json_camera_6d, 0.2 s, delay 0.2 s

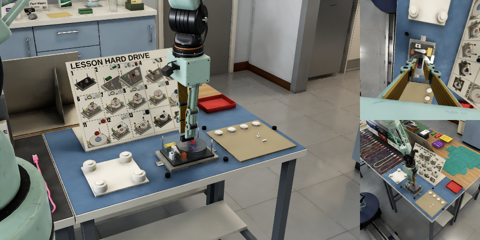R 23 25 1230, 0 89 45, -47 -40 79, 26. Base. Camera 665, 0 -90 -44
{"arm": {"position": [0.023, 0.025, 1.230], "rotation": [-0.885, 0.206, -0.417, -0.466, -0.396, 0.791], "gripper": 0.026}, "base": [0.000, 0.000, 0.000]}

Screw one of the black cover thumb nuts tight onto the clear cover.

{"arm": {"position": [-0.001, 0.024, 1.178], "rotation": [-0.617, 0.348, -0.706, -0.787, -0.275, 0.553], "gripper": 0.026}, "base": [0.000, 0.000, 0.000]}
